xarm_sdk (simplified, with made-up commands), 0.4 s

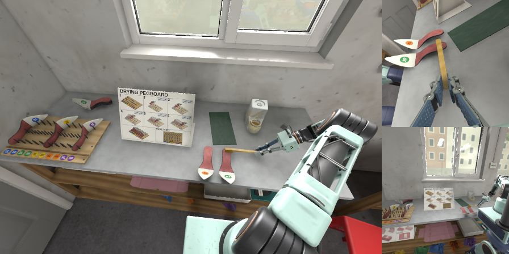R 485 -170 36, -11 78 -61, 98 -2 -21, 13. Base. Head 6 49. Camera -2 143 756, 66 7 -75, 10 -99 0
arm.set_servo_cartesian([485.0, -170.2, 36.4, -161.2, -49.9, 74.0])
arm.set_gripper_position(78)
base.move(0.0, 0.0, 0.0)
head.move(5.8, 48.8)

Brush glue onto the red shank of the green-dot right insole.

arm.set_servo_cartesian([484.6, -177.5, 36.4, -161.2, -49.9, 74.1])
arm.set_gripper_position(56)
base.move(0.0, -0.2, 0.0)
head.move(5.6, 48.7)
